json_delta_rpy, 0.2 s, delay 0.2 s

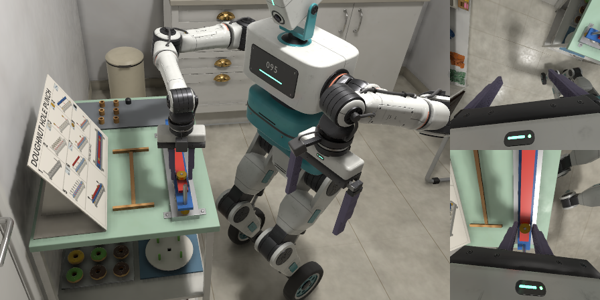R 483 21 90, 0 0 -100, -84 54 0, 38. L 430 449 300, 0 0 -100, 0 -100 0, 128. Base. Camera 998 816 972, -50 -59 -64, -79 61 6

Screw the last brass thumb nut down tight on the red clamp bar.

{"right": {"grip": 0.14}}
